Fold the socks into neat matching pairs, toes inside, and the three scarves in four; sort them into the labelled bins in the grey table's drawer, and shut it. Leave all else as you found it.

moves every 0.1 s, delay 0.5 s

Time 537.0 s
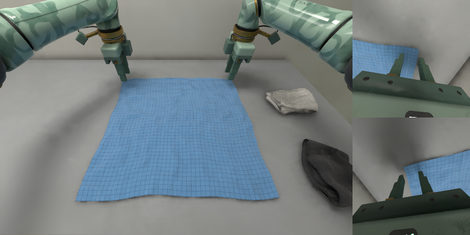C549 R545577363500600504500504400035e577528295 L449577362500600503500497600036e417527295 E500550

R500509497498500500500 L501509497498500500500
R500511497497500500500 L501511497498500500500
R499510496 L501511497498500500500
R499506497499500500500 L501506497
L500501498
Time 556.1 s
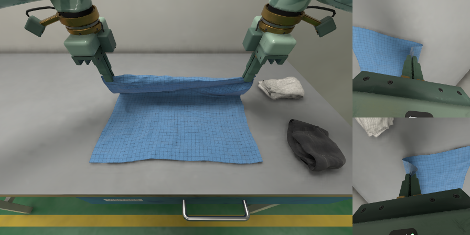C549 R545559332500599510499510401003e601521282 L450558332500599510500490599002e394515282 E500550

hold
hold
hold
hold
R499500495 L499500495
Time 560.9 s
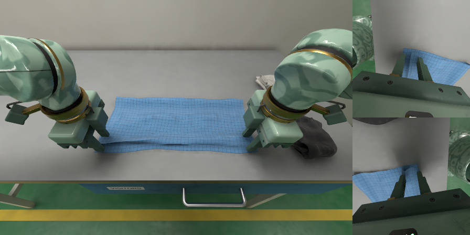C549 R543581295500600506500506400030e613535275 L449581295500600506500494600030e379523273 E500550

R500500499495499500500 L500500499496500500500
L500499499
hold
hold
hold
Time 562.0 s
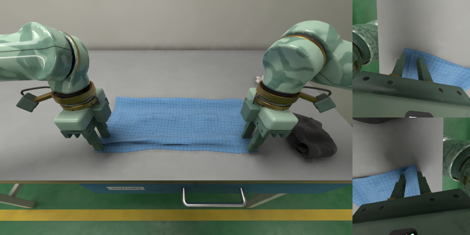C549 R543582295500599486500486401030e611536277 L449582295500599486500514599030e382523275 E500550

hold
R500500499 L500500499
R500500497 L500500497
R500500495 L499500495
R500500494 L499500494
R500500494 L500500494
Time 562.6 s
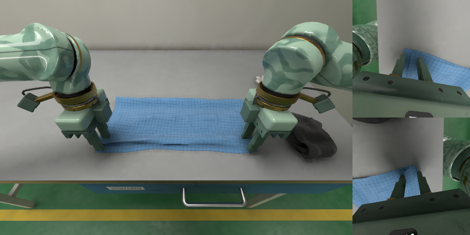C549 R543583295500599486500486401030e611536276 L449582295499599486500514599030e382523276 E500550

R501500494 L500500494
R501500494 L500500494
R500500493 L500500493
R500500493 L500499493
R500500494 L499499494
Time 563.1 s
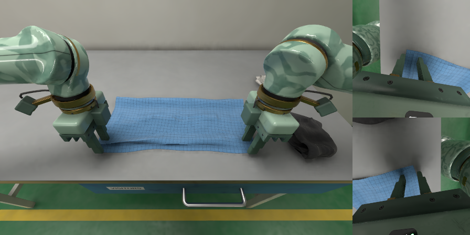C549 R543583292500599486500486401030e612537276 L448583293499599486500514599030e381523275 E500550

R500500494 L500500494
R500500494 L500500494
R500500494 L500500494
R500500496
R500500498
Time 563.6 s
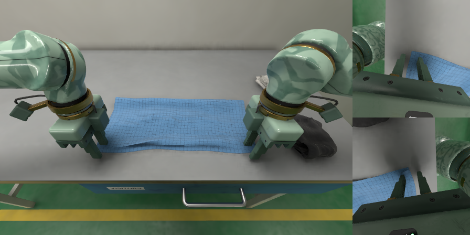C549 R543583289500599486500486401030e613537275 L448583290499599487500513599030e380523274 E500550

hold
hold
R500497500501501500500 L500496499501500500500
R500494500503501499506 L500493500502500499506
R501492501504500499500 L500493501503500499500
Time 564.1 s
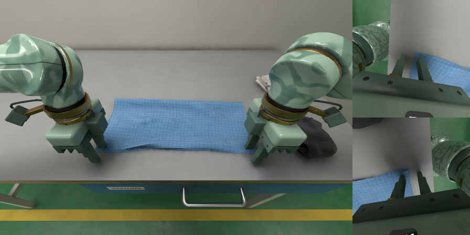C549 R543583287500599486500486401030e613538274 L448583288499599487500514599030e380523273 E500550

R500493503504500500505 L500494503504500500505
R501497505504500500500 L501497506504500500500
R501499507505500500504 L501499508505500500504
R501500509505500500500 L502501510505500500500
R502501509505500500500 L502502510505500500500
R502503506504500500500 L501504507
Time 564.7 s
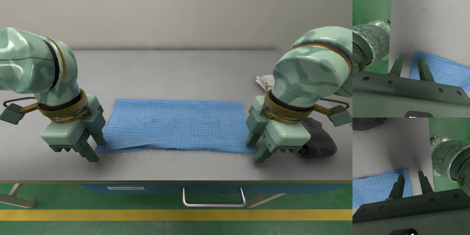C549 R543581288500600491499491400041e613536274 L448580289500600491500509600041e379522272 E500550

R500504502 L501504503502500500500
R500505500 L500505500
R500506499 L500505499
L500503499
hold
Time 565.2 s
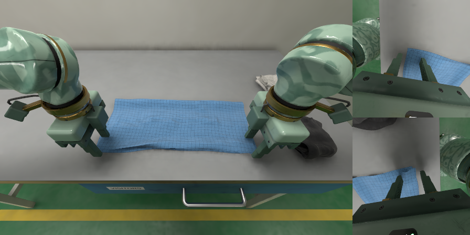C549 R544581292500600499499499400045e614536273 L449581294500600499501501600045e380523273 E500550

hold
R500500500 L500500500
hold
R500501500 L500501499
R500501499 L500501499
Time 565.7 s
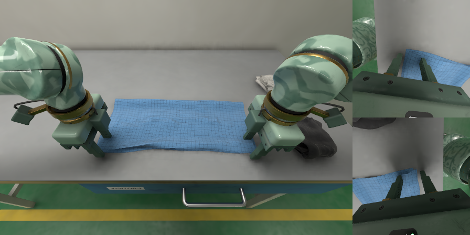C549 R544583292500600500499500400045e614537273 L449583294500600500501500600045e380524273 E500550

R500501499 L500501499
R500501499 L500501499
R500502500
hold
R500501499500500500497 L500501500500500500497
R500501500 L500501501
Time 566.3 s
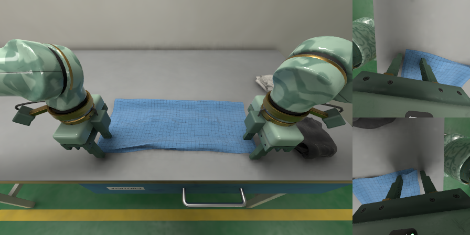C549 R544584293500600500499500400045e614537273 L449584294500600500501500600045e380525274 E500550

R500501501500500500495 L500501501499500500495
R500501502 L500501501
R500501502499500500494 L500501502500500500494
R500501502
R500502502500500500497 L500501502500500500497
R500501502 L500501503
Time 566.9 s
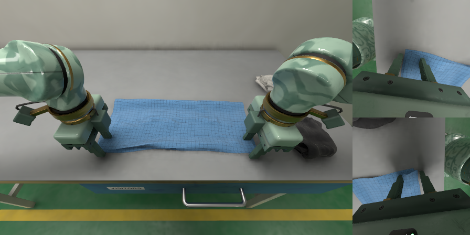C549 R544584293500600501499501400037e614537274 L449584294500600500501500600037e380525274 E500550

R500501502500500500495 L500501503499500500495
R500502503
R500501502499500500496 L500501502500500500497
R500501502 L500501503
R500502502500500500496 L500501503500500500495
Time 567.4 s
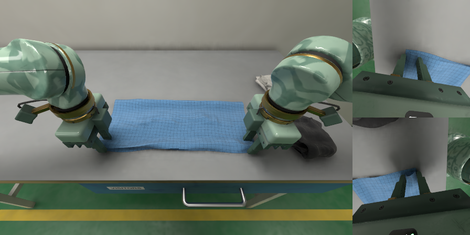C549 R544584294500600501499501400028e614537274 L449584296500600500500500600027e380525274 E500550

R500501502
R500501501 L500501502
hold
R500501501
hold
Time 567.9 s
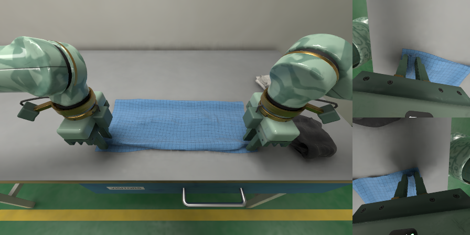C549 R544584296500600500499500400015e614537274 L449584297500600500500500600014e381525275 E500550

L500501500500500499503
L500501500500500499503
L500501500500500500503
L500501500500500500497
hold
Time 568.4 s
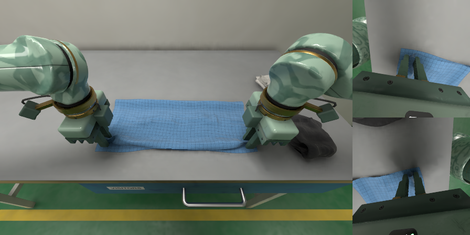C549 R544584296500600500499500400015e614537274 L449584298500600500500500600014e381525275 E500550

R499501500500500500493 L500501500500500500492
R500501500500500500493 L500501500500500500493
R500501499500500500495 L500501499500500500495
hold
hold
hold
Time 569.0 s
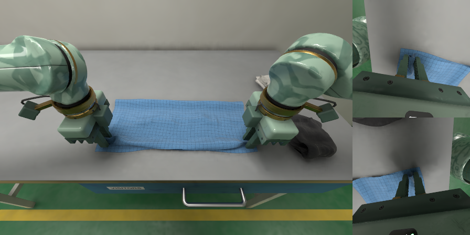C549 R544584296500600500499500400012e613537274 L449584298501600500500500600009e381525274 E500550

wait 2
R500496501 L500498500
R499491502499500500500 L500494501
R499487503 L501491502499500501500
R499485505 L502488503
R499485505500499500500 L502486504499501500500
R498484506 L501485505499501500490
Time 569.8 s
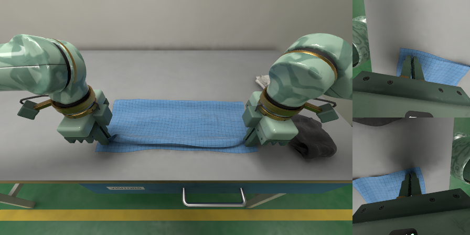C549 R544584296500600500499500400004e613537274 L449583298501600501500499600004e380525274 E500550

R498483508 L501484507
R498482510 L502483509
R498482511 L502482511
R498482513 L502481513
R498482514 L503482514
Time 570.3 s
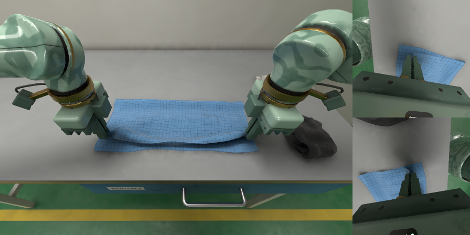C549 R544577299500600499500499400004e612533276 L450577299500600499501501600003e382521275 E500550

R498483515 L503482514
R498483516 L502482515
R498483516 L502483517
R498484517 L502485517
R499485518 L501485518
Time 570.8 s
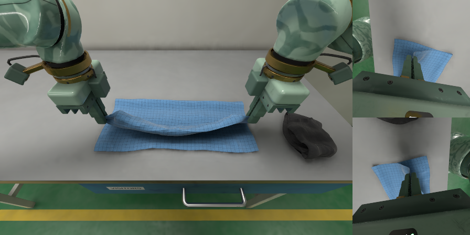C549 R542567305500600499500499400004e608526279 L451568306500600499501501600003e386515277 E500550

R499486519 L501485519
R499487520501500501500 L502486520
R499487520 L502488520
R499488520 L501489520
R499488520 L500489520
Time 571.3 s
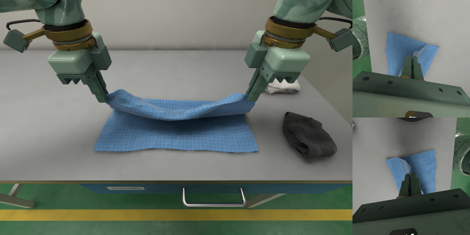C549 R541558315501600499499499400004e603520281 L452559315500600498501502600003e391511279 E500550

R499490519 L500489519
R500490519 L501490518
R500491518 L501491518
R500492517 L500492517
R500492516 L500493516
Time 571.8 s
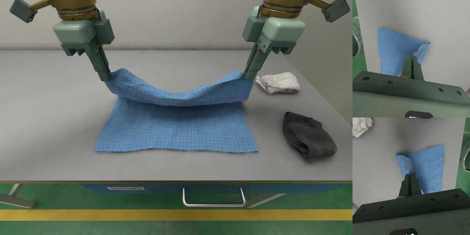C549 R541551326500600499499499400004e597515284 L453552327500600498501502600003e398508283 E500550

R500493515 L500493515
R500494513 L500494513
R500495512 L500495512
R500496510 L500496510
R500497505 L500497505
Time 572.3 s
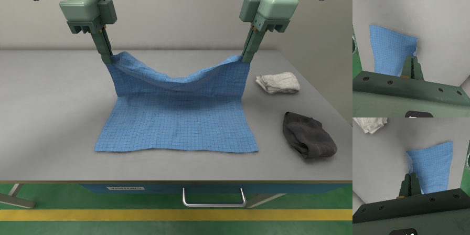C549 R541546337500600499499499400004e589511287 L453547337500600498501502600003e405507286 E500550

hold
R500499499
hold
hold
hold
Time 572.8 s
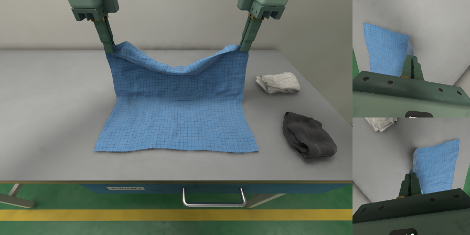C549 R541544343500600499499499400004e584509288 L453544344500600499501501600003e411507288 E500550

hold
R500501495501499500500 L500501495501500500500
R500503490 L500502491
R500503487501500500500 L500503487502500500500
R500504486502500500500 L501504486
R500505485502500500500 L500505485502500500500
R500506484502500500500 L500505484502499500500
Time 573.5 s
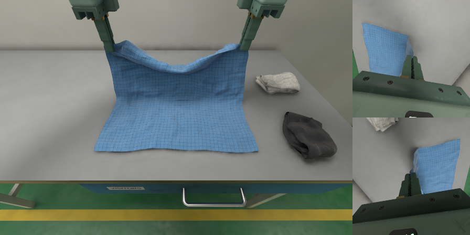C549 R541544343500600500499500400004e585509288 L453544344500600499501501600003e410507288 E500550

R500507483502500500500 L500506483502500500500
R500508483502500500500 L500508483502500500500
R500509482502500500500 L500509482503500499500
R500510482502500500500 L500509482503500499500
R500510482503500500500 L500510482503500500500
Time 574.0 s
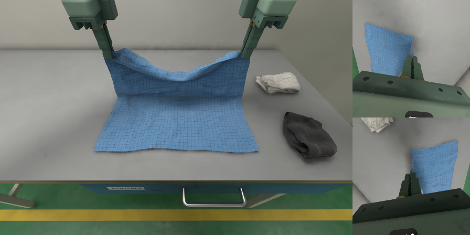C549 R541547336500600503500503400004e592512285 L453547337500600503501497600003e402507285 E500550

R500512482503500500500 L500511482503500500500
R500513482503500500500 L499513482503500500500
R500514482503500500500 L499513483503500500500
R500514483503500500500 L500514483503500500500
R500514483502500500500 L500514483503500500500
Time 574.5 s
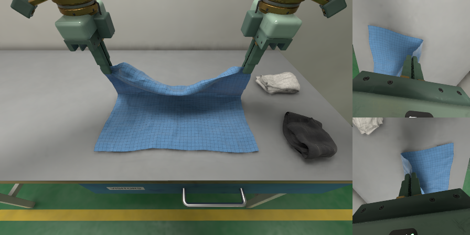C549 R541552327500600508500508400004e600517283 L453552327500600509500491600003e394510281 E500550

R500513484503500500500 L500514483503500500500
R500513484503500500500 L500513484503500500500
R500512484502500500500 L500512484502500500500
R500512485502500500500 L500512485502500500500
R500512485502500500500 L500511486502500500500
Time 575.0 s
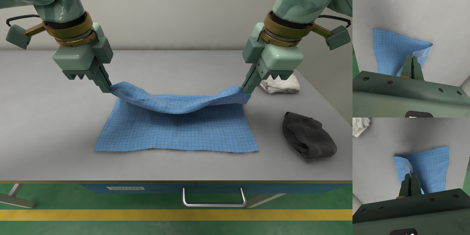C549 R541560318500599515500515401004e606523280 L453560318500599515500485599003e388513277 E500550

R500511486502500500500 L500510486502500500500
R500510488502500500500 L500510487502500500500
R500509489502500500500 L500509489502500500500
R500508490 L500508490502500500500
R500506491501500500500 L500507491
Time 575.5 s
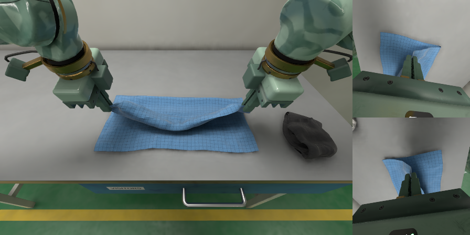C549 R541567309500598520500520402004e610528277 L453567310500598520500480598003e384516275 E500550

R500503495
L500500498
R500500499
hold
hold
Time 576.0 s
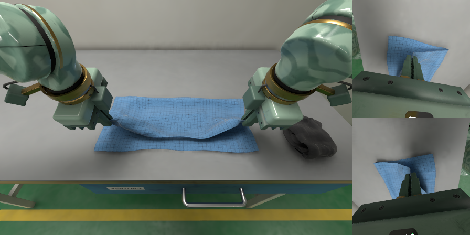C549 R541573303500597523500523403004e612531276 L453572303500597524500476597003e382519274 E500550

hold
R501495504 L499495504
R502490508 L498491508
R503487511499500500500 L497488511499500500500
R504486513498500500500 L497486513498500500500
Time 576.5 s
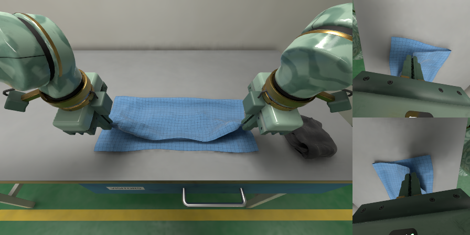C549 R541573302500597524500524403004e612531276 L453573303500597524500476597003e382519274 E500550

R504484515498501500500 L497485515498500500500
R503484516498501499500 L498484516498500500500
R502484517498500499500 L498484518498500500500
R502484519498500500500 L498484520498501500500
R501483521498500500500 L499484521498500500500
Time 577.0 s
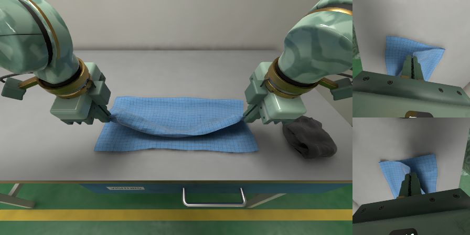C549 R542568307500598522500522402004e611529276 L452568308500598522500478598003e383517274 E500550

R500483521498500500500 L500483521498500500500
R500484522498500500500 L500484522498500501500
R500485523498500500500 L501485523498500500500
R500487523498500500500 L501486523498500500500
R500487523499500500500 L500488522498500500500
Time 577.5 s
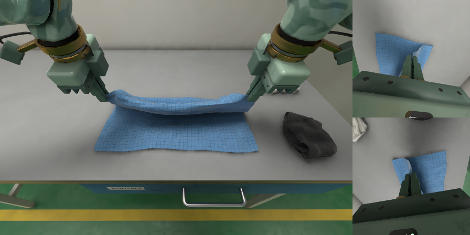C549 R543560318501599517500517401004e607523279 L451560318500599517500483599003e386514276 E500550

R501490522499500500500 L500491521498500500500
R500493521499500500500 L500493521498500500500
R500495520498500500500 L500495521
R500496519 L500496519499500500500
R500496516499500500500 L500496516
